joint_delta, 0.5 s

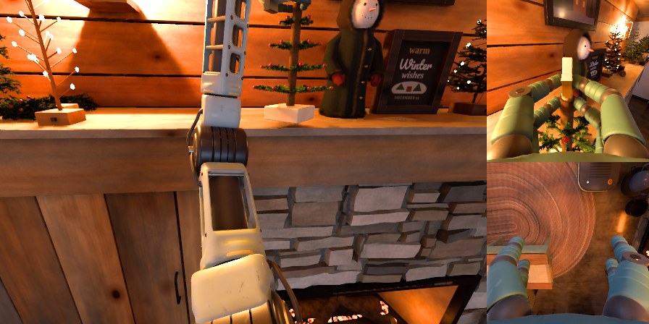R joints 142 79 -129 117 104 -97 -55, 371 -328 508, 0 -1 -100, 0 100 -1, 112, tips 19 -66 131, 19 66 131, -19 66 131, -19 -66 131. L joints 18 115 62 64 -125 83 -88, 196 707 1057, 69 72 0, 72 -69 1, 6, tips 18 10 130, 19 -12 130, -19 -16 131, -19 15 130. Torso joints 938. Base. Head 86 20. Camera 33 120 880, 7 93 -35, 100 -7 2

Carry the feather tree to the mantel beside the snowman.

R500501500499499500499500 L501521480369323413463494t500484492i501526484m501526487r501476488 B500500500 E500500
